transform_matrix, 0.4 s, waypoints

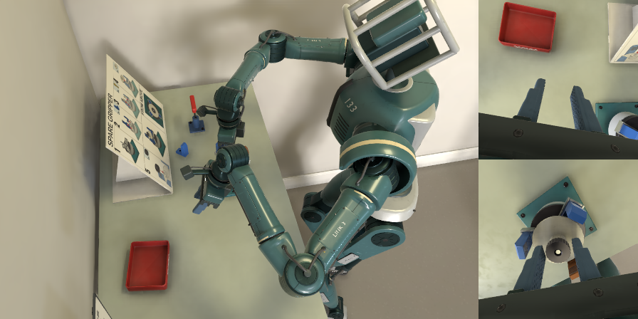R 442 66 1009, 0 0 -100, 2 -100 0, 38. L 478 300 1055, 44 7 -89, 16 -99 0, 36. Base. Camera 249 908 2006, 12 -63 -77, -98 -18 -1
right matrix: 1.000 0.023 0.005 0.442 0.023 -1.000 -0.005 0.066 0.005 0.005 -1.000 1.009; gripper: 0.038
left matrix: 0.881 0.161 0.445 0.478 0.146 -0.987 0.069 0.300 0.450 0.004 -0.893 1.055; gripper: 0.036
base: 0.000 0.000 0.000

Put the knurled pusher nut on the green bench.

right matrix: 0.877 -0.481 0.002 0.442 -0.481 -0.877 -0.005 0.066 0.004 0.004 -1.000 1.010; gripper: 0.019
left matrix: 0.881 0.161 0.444 0.478 0.146 -0.987 0.069 0.300 0.450 0.004 -0.893 1.054
